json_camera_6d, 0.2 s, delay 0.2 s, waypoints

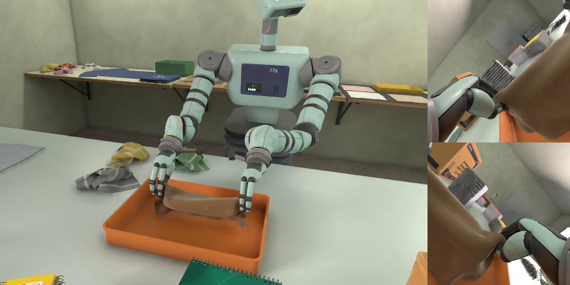R -134 124 697, -15 98 -10, -20 -13 -97, 0, tips 12 38 102, 18 47 105, 3 48 104. L 74 152 652, -14 98 -10, 20 13 97, 0, tips 13 -36 103, 18 -47 105, 4 -47 105. Base. Camera 470, 3 -93 -37
{"right": {"position": [-0.134, 0.124, 0.697], "rotation": [0.969, 0.120, -0.216, -0.200, -0.132, -0.971], "gripper": 0.000, "thumb": [0.012, 0.038, 0.102], "index": [0.018, 0.047, 0.105], "middle": [0.003, 0.048, 0.104]}, "left": {"position": [0.074, 0.152, 0.652], "rotation": [-0.970, -0.120, 0.213, 0.197, 0.132, 0.972], "gripper": 0.000, "thumb": [0.013, -0.036, 0.103], "index": [0.018, -0.047, 0.105], "middle": [0.004, -0.047, 0.105]}, "base": [0.000, 0.000, 0.000]}

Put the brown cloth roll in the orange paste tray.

{"right": {"position": [-0.137, 0.131, 0.695], "rotation": [0.969, 0.119, -0.217, -0.200, -0.138, -0.970], "gripper": 0.000, "thumb": [0.018, 0.065, 0.086], "index": [0.016, 0.027, 0.094], "middle": [0.004, 0.039, 0.099]}, "left": {"position": [0.074, 0.159, 0.651], "rotation": [-0.970, -0.115, 0.214, 0.195, 0.158, 0.968], "gripper": 0.000, "thumb": [0.017, -0.066, 0.084], "index": [0.016, -0.023, 0.092], "middle": [0.004, -0.036, 0.099]}, "base": [0.000, 0.000, 0.001]}
